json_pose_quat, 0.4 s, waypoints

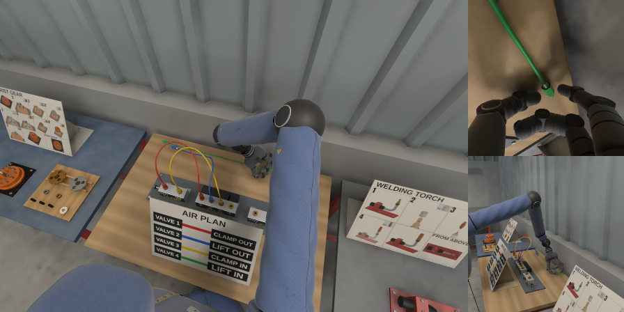R 812 -90 25, 14 -56 -82, 83 -38 40, 0, tips 0 -20 168, 15 30 178, -15 -25 119. Base. Camera 195 -134 1063, 52 19 -84, 33 -94 -1
{"arm": {"position": [0.812, -0.090, 0.025], "rotation": [0.290, 0.826, 0.476, -0.081], "gripper": 0.000, "thumb": [0.000, -0.020, 0.168], "index": [0.015, 0.030, 0.178], "middle": [-0.015, -0.025, 0.119]}, "base": [0.000, 0.000, 0.000]}

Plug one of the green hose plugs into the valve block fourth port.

{"arm": {"position": [0.813, -0.090, 0.020], "rotation": [0.290, 0.827, 0.475, -0.080], "thumb": [0.000, -0.019, 0.166], "index": [0.015, 0.031, 0.178]}}
